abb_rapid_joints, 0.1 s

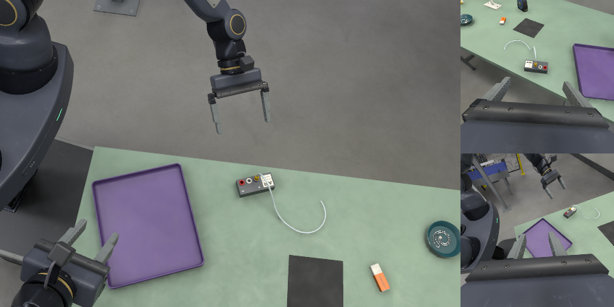R joints 23 17 5 90 30 83 72, 445 -227 317, 3 79 -61, 99 -9 -6, 46. L joints 11 46 -2 89 55 36 64, 611 156 123, 43 -64 -64, -83 -56 1, 110. Torso joints 534. Camera 650 -353 1050, -5 41 -91, 96 28 8
T_ROB_R: MoveAbsJ [23.0,17.4,4.9,90.1,29.8,82.8,71.5], vmax, fine, tool0;
T_ROB_R: g_MoveTo 46.4;
T_ROB_L: MoveAbsJ [11.0,45.8,-1.7,88.8,54.8,36.3,64.0], vmax, fine, tool0;
T_ROB_L: g_MoveTo 110.0;
Set_torso [533.6];

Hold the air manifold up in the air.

T_ROB_R: MoveAbsJ [20.2,16.5,5.7,88.7,25.7,82.9,72.4], vmax, fine, tool0;
T_ROB_L: MoveAbsJ [8.4,51.9,-1.7,83.9,55.0,33.4,65.4], vmax, fine, tool0;
